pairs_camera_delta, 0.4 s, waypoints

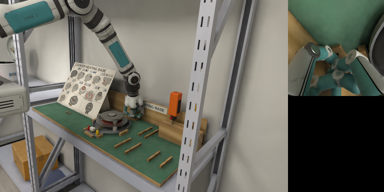R -48 117 1078, 5 84 54, -84 -25 48, 5, tips 0 -5 132, -13 4 113, 7 10 134, -8 11 135, 21 7 87. Base. Camera 451, 6 -96 -28

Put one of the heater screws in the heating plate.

position x=-65 y=-50 z=-133 rotation rx=+3.4 ry=-3.0 rz=+7.2 grip=-5 thumb thumb_x=+0 thumb_y=+2 thumb_z=-2 index index_x=-2 index_y=+1 index_z=-4 middle middle_x=-1 middle_y=-1 middle_z=-2 ring ring_x=+2 ring_y=-2 ring_z=-2 little little_x=-1 little_y=+0 little_z=+4
